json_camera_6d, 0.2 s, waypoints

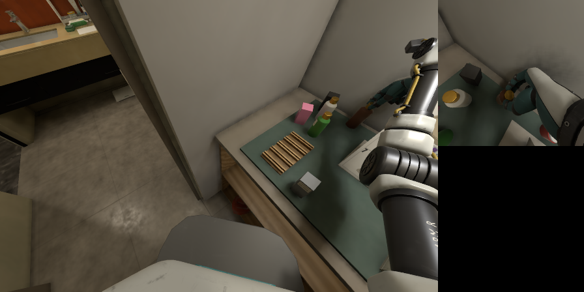R 572 -154 542, -28 52 81, 67 -49 55, 23, tips 15 27 124, 24 64 125, 6 66 125, -10 40 66, -21 39 60. Base. Camera 504, -3 -56 -83
{"arm": {"position": [0.572, -0.154, 0.542], "rotation": [-0.685, -0.699, 0.205, 0.671, -0.495, 0.553], "gripper": 0.023, "thumb": [0.015, 0.027, 0.124], "index": [0.024, 0.064, 0.125], "middle": [0.006, 0.066, 0.125], "ring": [-0.010, 0.040, 0.066], "little": [-0.021, 0.039, 0.060]}, "base": [0.000, 0.000, 0.000]}

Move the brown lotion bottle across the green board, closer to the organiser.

{"arm": {"position": [0.572, -0.154, 0.542], "rotation": [-0.685, -0.699, 0.205, 0.671, -0.494, 0.553], "gripper": 0.016, "thumb": [0.015, 0.029, 0.124], "index": [0.024, 0.059, 0.125], "middle": [0.006, 0.062, 0.125], "ring": [-0.010, 0.040, 0.066], "little": [-0.021, 0.039, 0.060]}, "base": [0.000, 0.000, 0.000]}
